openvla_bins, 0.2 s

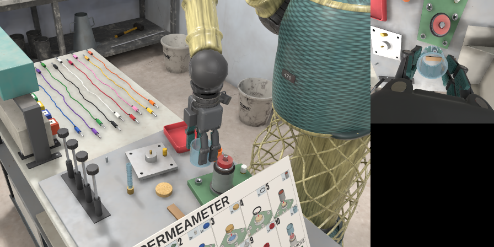R 42 66 974, -4 81 59, 43 55 -72, 57. Base. Camera 840, 4 -81 -59

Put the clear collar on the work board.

95 149 125 128 128 128 125 128 128 128
